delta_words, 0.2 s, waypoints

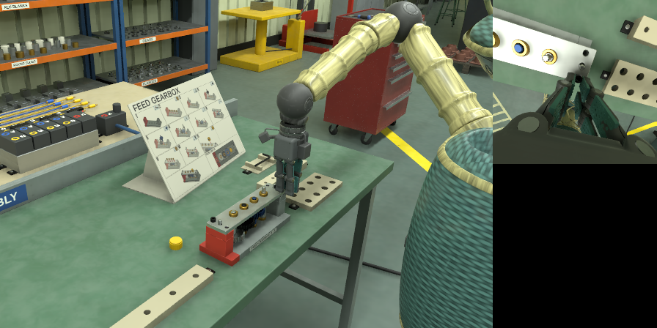R 133 594 1109, 0 100 0, 59 0 81, 11. Base. Camera 1527, 2 44 90, 100 -4 0

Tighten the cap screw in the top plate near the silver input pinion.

R left 7 up 1 near 7 cw 28 close 11 B500500500
